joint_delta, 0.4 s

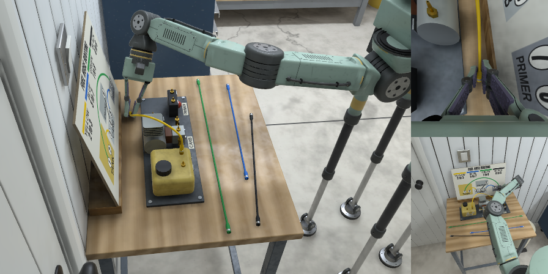R joints 9 101 104 60 -74 -99 45, 842 -300 25, 40 43 -81, 89 -40 22, 9. Torso joints 591. Base. Camera 1091 602 845, -34 -62 -70, -90 44 5

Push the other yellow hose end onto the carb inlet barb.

R463550507593502504511491
